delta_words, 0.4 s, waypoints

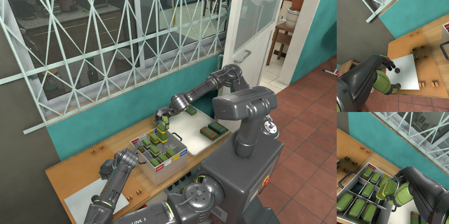R -39 824 917, -6 100 -5, -62 0 78, 33, tips 15 14 124, 15 79 125, 6 45 63, -10 43 56, -22 42 50. L -240 871 638, -1 100 1, 88 1 -47, 50, tips 15 -14 124, 24 -79 125, 7 -79 125, -10 -40 66, -22 -39 60. Base. Camera 1089, 0 62 78, 100 1 0

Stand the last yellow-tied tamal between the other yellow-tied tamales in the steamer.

R left 1 down 67 near 1 tipaway 0 close 15t501509499i501491499m500500500r500500500l500500500 L right 0 close 1t500500500i500500500m500500500r500500500l501500499 B500500500
